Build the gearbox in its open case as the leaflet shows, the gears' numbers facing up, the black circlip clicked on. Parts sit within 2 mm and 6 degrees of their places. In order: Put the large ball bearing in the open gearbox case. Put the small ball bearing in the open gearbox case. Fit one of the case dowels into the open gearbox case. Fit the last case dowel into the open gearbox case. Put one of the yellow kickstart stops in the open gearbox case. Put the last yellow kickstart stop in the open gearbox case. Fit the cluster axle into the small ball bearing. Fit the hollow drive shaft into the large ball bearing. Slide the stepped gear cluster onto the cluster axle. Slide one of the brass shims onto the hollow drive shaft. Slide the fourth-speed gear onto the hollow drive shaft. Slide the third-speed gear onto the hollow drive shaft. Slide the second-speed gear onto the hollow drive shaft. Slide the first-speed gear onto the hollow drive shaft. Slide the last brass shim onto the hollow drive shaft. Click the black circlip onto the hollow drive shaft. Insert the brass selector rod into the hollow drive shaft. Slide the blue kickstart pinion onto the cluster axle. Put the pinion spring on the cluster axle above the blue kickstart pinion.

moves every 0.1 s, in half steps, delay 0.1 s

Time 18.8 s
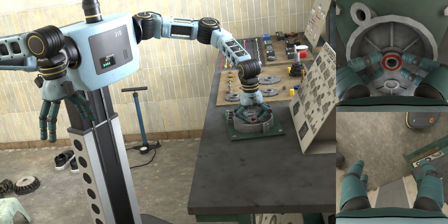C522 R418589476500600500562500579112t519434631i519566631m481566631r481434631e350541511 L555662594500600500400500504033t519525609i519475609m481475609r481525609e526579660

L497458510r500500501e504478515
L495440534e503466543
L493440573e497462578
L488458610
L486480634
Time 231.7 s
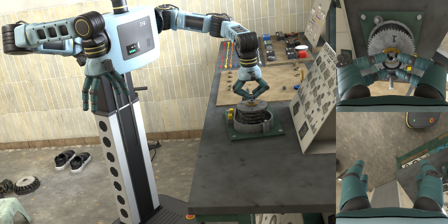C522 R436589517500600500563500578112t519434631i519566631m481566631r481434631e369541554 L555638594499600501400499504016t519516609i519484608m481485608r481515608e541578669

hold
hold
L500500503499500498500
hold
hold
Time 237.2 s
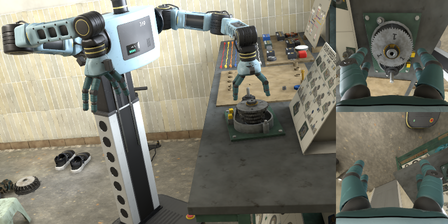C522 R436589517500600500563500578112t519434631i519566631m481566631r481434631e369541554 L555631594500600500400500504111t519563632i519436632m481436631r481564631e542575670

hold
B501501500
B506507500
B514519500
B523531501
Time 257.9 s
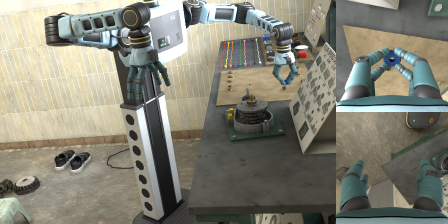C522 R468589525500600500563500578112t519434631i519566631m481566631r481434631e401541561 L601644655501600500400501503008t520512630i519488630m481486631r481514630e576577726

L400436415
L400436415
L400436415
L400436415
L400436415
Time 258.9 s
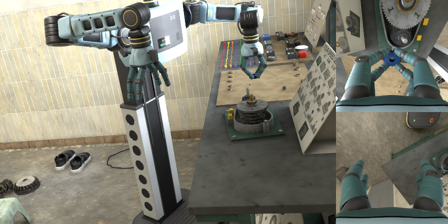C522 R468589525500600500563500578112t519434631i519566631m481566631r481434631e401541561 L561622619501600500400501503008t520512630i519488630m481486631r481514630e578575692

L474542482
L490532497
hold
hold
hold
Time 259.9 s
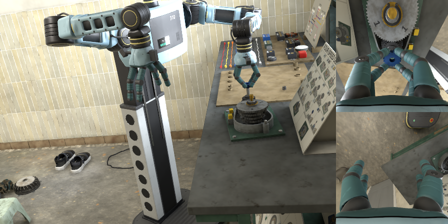C522 R468589525500600500563500578112t519434631i519566631m481566631r481434631e401541561 L556628615500600500400500503008t520512630i519488630m481486631r481514630e577577689

hold
hold
hold
L500502503
L500506503
L500510503
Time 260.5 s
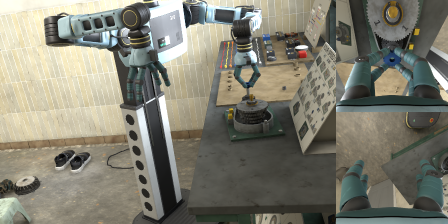C522 R468589525500600500563500578112t519434631i519566631m481566631r481434631e401541561 L556628616500600500400500503008t520512630i519488630m481486631r481514630e577578690

L500512503
L500518503
L500524503
L500532503
L501536504
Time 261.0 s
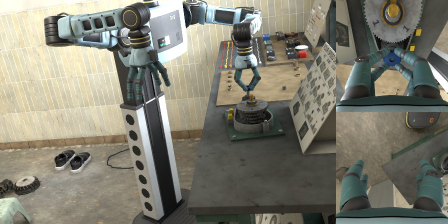C522 R468589525500600500563500578112t519434631i519566631m481566631r481434631e401541561 L556633615500600500400500503008t520512630i519488630m481486631r481514630e576579690

L501534504
L499528506
L500516503
hold
hold
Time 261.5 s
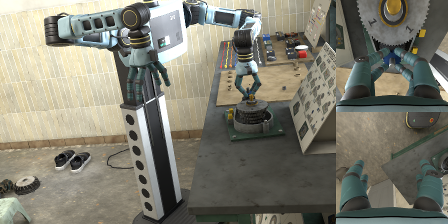C522 R468589525500600500563500578112t519434631i519566631m481566631r481434631e401541561 L556638616500600500400500503008t520512630i519488630m481486631r481514630e576581690

hold
L500502503t499494497i500512495m500512495r500488495
Lt499500499i500503498m500504498r500496498
Lt499507501i500494500m500495500r500505500
Lt499509501i500491501m500492501r500508501
Lt499509501i500490501m500492501r500508501
Lt500506501r500507501
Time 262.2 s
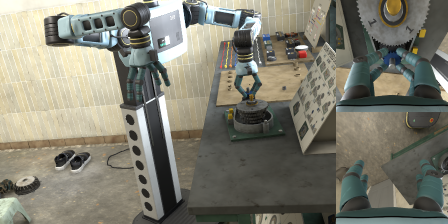C522 R468589525500600500563500578112t519434631i519566631m481566631r481434631e401541561 L556638616500600500400500503021t519520631i519482631m481481631r481519631e576582690

Lt500502500i500497500m500498500r500502500
hold
L500484503t500499500i500501500
L500458503
L500424503
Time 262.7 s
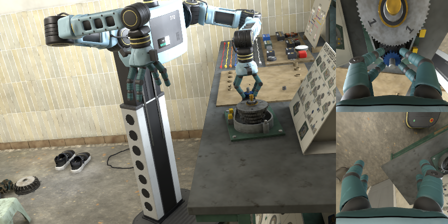C522 R468589525500600500563500578112t519434631i519566631m481566631r481434631e401541561 L556637616500600500400500503029t519523631i519478631m481478631r481523631e576581690

L501394504
L512390519
L531408544
L552450571
L566498590
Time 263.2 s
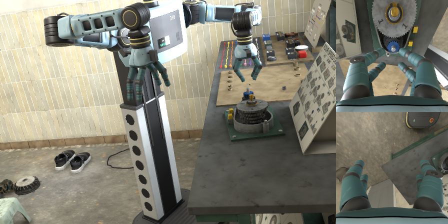C522 R468589525500600500563500578112t519434631i519566631m481566631r481434631e401541561 L559618619501600499400501503028t519522631i519478631m481478631r481523631e579573695

L573536600
L576556603
L574562604
L576564603
L574564604
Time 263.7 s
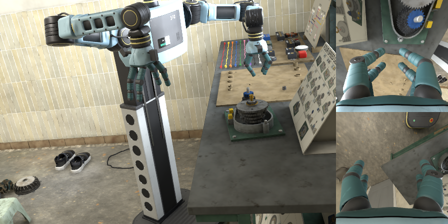C522 R468589525500600500563500578112t519434631i519566631m481566631r481434631e401541561 L574626639500600499400500503028t519522631i519478631m481478631r481523631e578575718

L576564603
L576564603
L576564603
L576564603
L576564603
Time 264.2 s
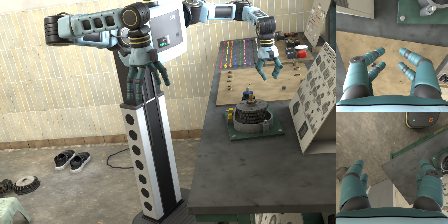C522 R468589525500600500563500578112t519434631i519566631m481566631r481434631e401541561 L590640659500600499400500503028t519522631i519478631m481478631r481523631e573575735

L576564603
L575562602
L567556592
L554546577
L537530555
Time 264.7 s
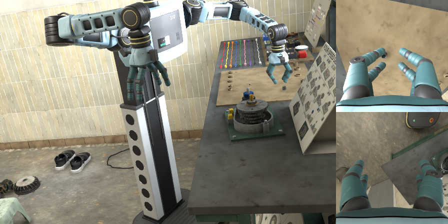C522 R468589526500600500563500578112t519434631i519566631m481566631r481434631e401541561 L605653679499600500400499503028t519522631i519478631m481478631r481523631e569574743

L520516530
hold
hold
hold
hold
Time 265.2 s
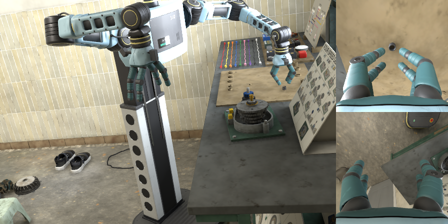C522 R468589525500600500563500578112t519434631i519566631m481566631r481434631e401541561 L609656684500600500400500503028t519522631i519478631m481478631r481523631e568574744

hold
L497498500
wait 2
L498510501
L498522501
L498528501
L500528503
L500522503
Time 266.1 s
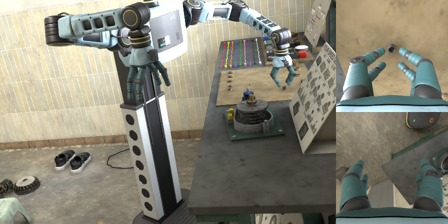C522 R468589525500600500563500578112t519434631i519566631m481566631r481434631e401541561 L609659684500600500400500503028t519522631i519478631m481478631r481523631e569576743

L497516502
hold
L498502501
hold
hold
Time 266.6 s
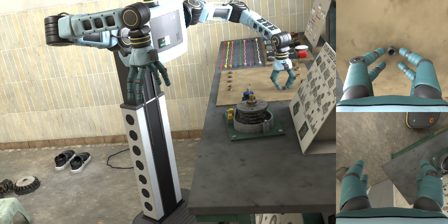C522 R468589525500600500563500578112t519434631i519566631m481566631r481434631e401541561 L609662684500600500400500503028t519522631i519478631m481478631r481523631e569577743

hold
Lt500495500i500505500m500505500r500495500
hold
Lt500495500i500505500m500505500r500495500
Lt500495500i500505500m500505500r500495500
Lt500495500i500505500m500505500r500495500
Lt500497500i500502500m500505500r500495500
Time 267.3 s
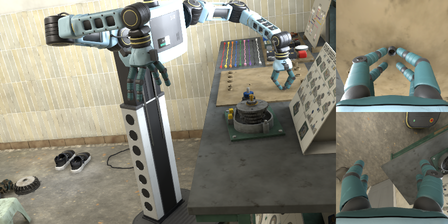C522 R468589525500600500563500578112t519434631i519566631m481566631r481434631e401541561 L609662684500600500400500503016t519516631i519484631m481484631r481516631e569577743

Lt500500499i500499500m500505500r500495500
Lm500505500r500495500
Lm500505500r500495500
Lm500505500r500495500
Lm500505500r500495500
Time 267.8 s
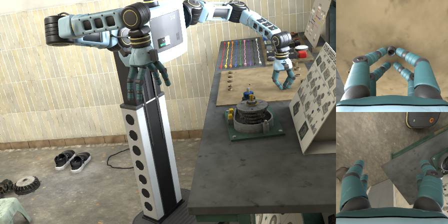C522 R468589525500600500563500578112t519434631i519566631m481566631r481434631e401541561 L609662684500600500400500503017t519516631i519483632m481491631r481509631e569577743

Li500503499m500502499r500499499
Lt500496499i500508497m500506497r500495497
Lt500492497i500514495m500511494r500489494
L496498498t500491497i500514495m500512494r500488494
L484486482
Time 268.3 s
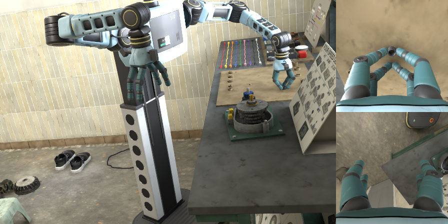C522 R468589525500600500563500578112t519434631i519566631m481566631r481434631e401541561 L609662684500600500400500503013t519515630i519485631m481495630r481506630e569577743

L465472461i500512496
L444456437e512492483
L430444418
L423436408
L419432403
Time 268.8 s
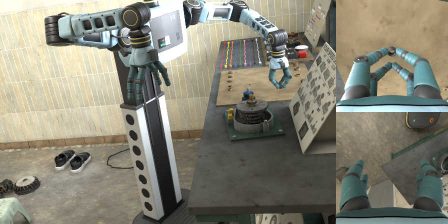C522 R468589526500600500563500578112t519434631i519566631m481566631r481434631e401541561 L600654673501600500400501503013t519514630i519485631m481495630r481506630e571575740

L416432403
L416432403
L416434403
L416434403
L418432402
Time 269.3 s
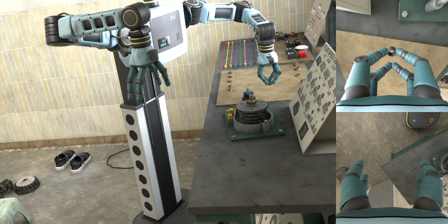C522 R468589525500600500563500578112t519434631i519566631m481566631r481434631e401541561 L583641653501600500400501503013t519514630i519485631m481495630r481506630e576577727

L418432402
L418432402
L417434405
L416444403
L420458408
